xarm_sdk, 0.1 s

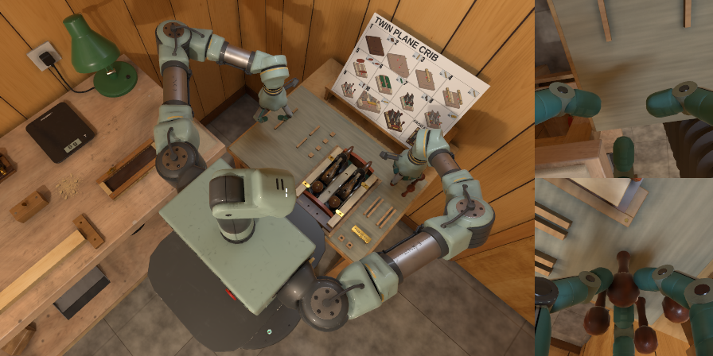R 588 -163 81, 0 0 -100, 100 0 0, 21, tips 0 -19 146, 16 9 146, -16 9 145. L 427 287 150, 0 0 -100, 34 -94 0, 40, tips 0 28 133, 24 -14 132, -24 -14 133. Base. Camera -53 -159 1153, 28 27 -92, 70 -72 0
right.set_servo_cartesian([587.9, -162.9, 81.4, -179.9, -0.2, 89.7])
right.set_gripper_position(126)
right.move_thumb(0.0, -18.9, 145.6)
right.move_index(15.6, 8.9, 145.6)
right.move_middle(-16.3, 9.4, 145.5)
left.set_servo_cartesian([427.2, 286.6, 150.2, -180.0, 0.2, 20.1])
left.set_gripper_position(239)
left.move_thumb(0.0, 27.7, 132.9)
left.move_index(24.4, -13.9, 132.4)
left.move_middle(-24.4, -14.3, 132.6)
base.move(0.0, 0.0, 0.0)

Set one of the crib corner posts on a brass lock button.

right.set_servo_cartesian([588.3, -158.9, 134.0, -179.9, -0.3, 90.0])
right.set_gripper_position(39)
right.move_thumb(0.0, -12.7, 143.0)
right.move_index(5.9, 3.9, 140.8)
right.move_middle(-7.4, 4.6, 141.0)
left.set_servo_cartesian([427.0, 286.6, 150.5, -180.0, 0.2, 20.1])
left.move_thumb(0.0, 27.6, 132.9)
left.move_index(23.9, -13.5, 132.3)
left.move_middle(-23.8, -13.8, 132.5)
